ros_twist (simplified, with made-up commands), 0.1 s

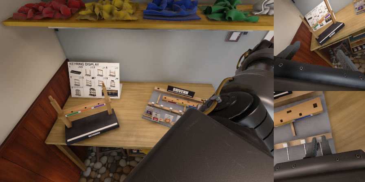R 161 -720 78, 14 -35 -93, -92 -39 0, 15. L 341 137 268, 75 -59 -30, -59 -40 -70, 110. Base. Head -45 46. Camera 107 -58 825, 49 -49 -72, -71 -71 0

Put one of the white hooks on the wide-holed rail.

right_twist: {linear: {x: 0.186, y: 0.152, z: 0.110}, angular: {x: 0.06, y: -0.01, z: 0.10}}
right_gripper: {position: 0.000}
left_twist: {linear: {x: 0.000, y: 0.000, z: 0.000}, angular: {x: 0.00, y: 0.00, z: 0.00}}
left_gripper: {position: 0.110}
cmd_vel: {linear: {x: 0.000, y: 0.000}, angular: {z: 0.00}}
head: {pan: 0.00, tilt: 0.00}
